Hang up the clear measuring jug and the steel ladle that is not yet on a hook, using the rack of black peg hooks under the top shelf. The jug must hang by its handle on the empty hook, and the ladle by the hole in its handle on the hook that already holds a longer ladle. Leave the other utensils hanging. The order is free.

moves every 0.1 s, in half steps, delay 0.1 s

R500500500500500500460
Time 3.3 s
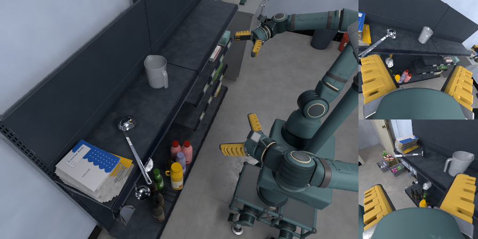C553 R563659476415529456451490587087e680631463 L536647350441528575569470566087e649643305

R487506505496504501460
R464514512489508504460
R438524520483514504500
R417530530478520505500
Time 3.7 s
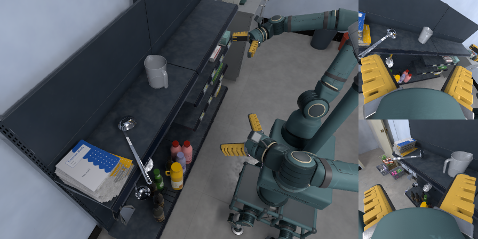C553 R556662478412524458456496590078e674629465 L536646350441528575569470566087e649643305

R406536534478524505468
R402540535481530504500
R400540534483532502500
R402538535486534499500
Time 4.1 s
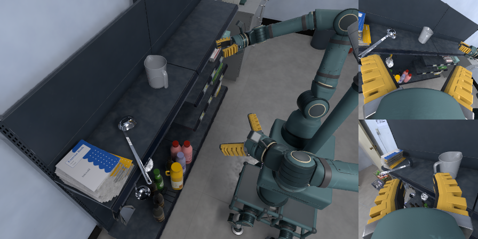C553 R535670485405517473474508596049e653627469 L536647350441528575569470566087e649643305

R399538536488536497500
R397536536491538494500
R400534534494538492500
R400532532494538488500
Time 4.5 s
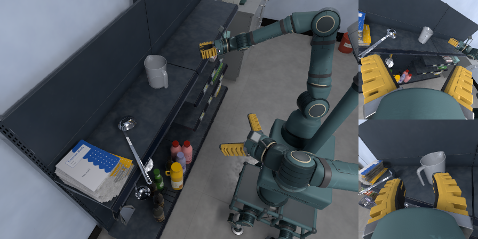C553 R514678493402520498501516599047e632628469 L536647350441528575569470566087e649643305

R403528531497536487500
R407524530498536483500
R409522528496534481500e396524445
R414516525495532478500e400530446
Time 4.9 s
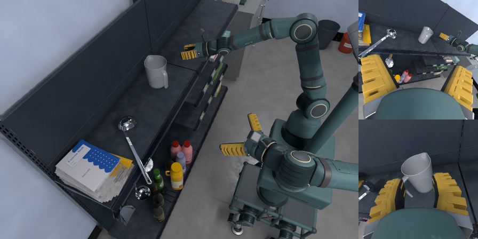C553 R494684499408532521527517595047e611633462 L536647350441528575569470566087e649643305

R419510522496528474500e417540479
R425506522495524470500e434550520
R439506525493520468500e444558547
R453504524489516467500e446562549
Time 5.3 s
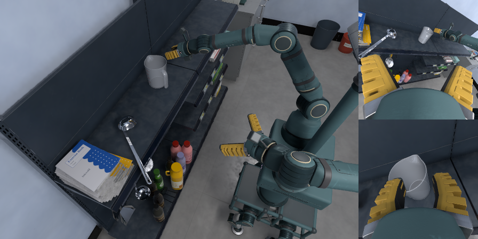C553 R478686503422552534547512588047e595643464 L536647350441528575569470566087e649643305

R468506521487510468500e447564541
R477512519485506468500e447570535
R487518520485504474500e453566526
R496516518488504481500e465552517
